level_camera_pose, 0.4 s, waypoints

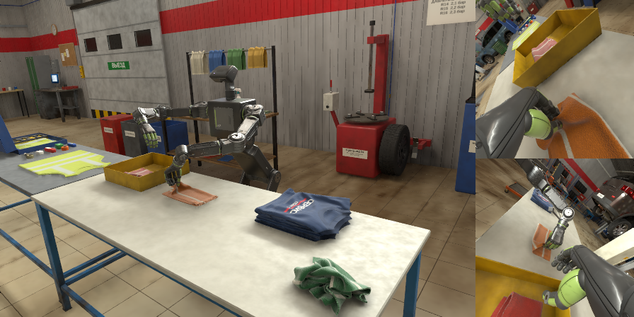R -539 503 2039, 8 99 -12, 56 -14 -82, 50, tips 15 14 124, 21 80 125, 4 79 125, -13 80 122, -28 82 109. L -382 676 1820, 2 100 -1, 76 -3 -65, 0, tips 14 -37 125, 21 -52 126, 5 -50 126, -13 -47 121, -28 -49 109. Base. Camera 729, -2 29 96, 100 6 0
R365626760508599488556486418050t500500500i500500500m500500500r500500500l500500500 L405669705502600499576497435000t500500500i500500500m500500500r500500500l500500500 B500500500

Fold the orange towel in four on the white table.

Ri500500499 L400675709509599493575489435000t506462480i498522489m500512493
